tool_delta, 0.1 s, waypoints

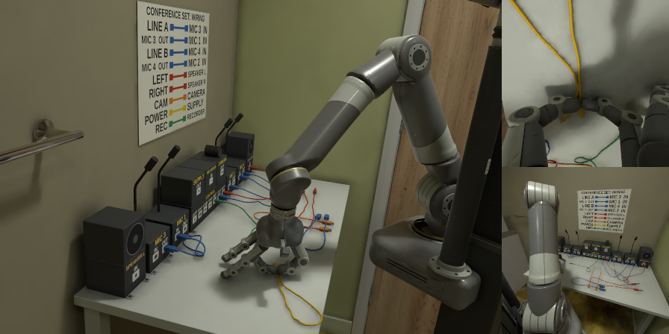R 98 568 923, -2 99 17, -100 -2 -1, 0, tips 0 -20 156, 30 120 161, 0 4 160, -30 122 159. Camera 574, 2 30 95, 100 -7 0

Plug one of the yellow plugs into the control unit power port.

R500501503500500498500t500513495i500490508m500479485r500488510
